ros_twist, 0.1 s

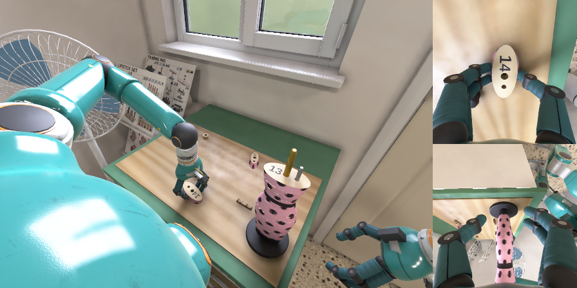R 428 -180 122, -10 55 -83, -98 -19 0, 64, tips 0 -41 145, 12 40 147, -12 40 147. L 352 237 23, 0 0 -100, -100 9 0, 40, tips 0 29 145, 12 -29 146, -12 -29 146. Base. Camera 118 -119 564, 55 55 -63, 71 -71 -1

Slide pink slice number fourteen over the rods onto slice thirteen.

right_twist: {linear: {x: 0.000, y: 0.000, z: 0.000}, angular: {x: 0.00, y: 0.00, z: 0.00}}
right_gripper: {position: 0.065}
right_thumb: {thumb_x: 0.000, thumb_y: 0.000, thumb_z: 0.000}
right_index: {index_x: 0.000, index_y: 0.000, index_z: 0.000}
right_middle: {middle_x: 0.000, middle_y: 0.000, middle_z: 0.000}
left_twist: {linear: {x: 0.000, y: 0.000, z: 0.000}, angular: {x: 0.00, y: 0.00, z: 0.00}}
left_gripper: {position: 0.025}
left_thumb: {thumb_x: 0.000, thumb_y: 0.000, thumb_z: 0.000}
left_index: {index_x: 0.000, index_y: 0.000, index_z: 0.000}
left_middle: {middle_x: 0.000, middle_y: 0.000, middle_z: 0.000}
cmd_vel: {linear: {x: 0.000, y: 0.000}, angular: {z: 0.00}}
